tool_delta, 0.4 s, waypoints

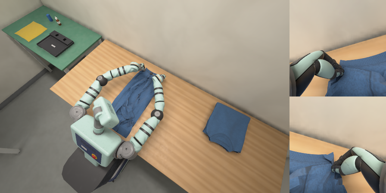R 156 1032 676, -17 94 30, 85 -1 52, 0, tips 12 35 105, 18 37 104, 3 44 106. L 5 1032 774, 34 94 -4, -15 1 -99, 0, tips 12 -36 104, 17 -37 104, 3 -44 106. Base. Camera 1048, 1 90 43, 100 -1 0

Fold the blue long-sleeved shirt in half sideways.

R503501489498499499500t506535478i497481488m501485491 L504499490502498501500t506467480i498518489m501514492
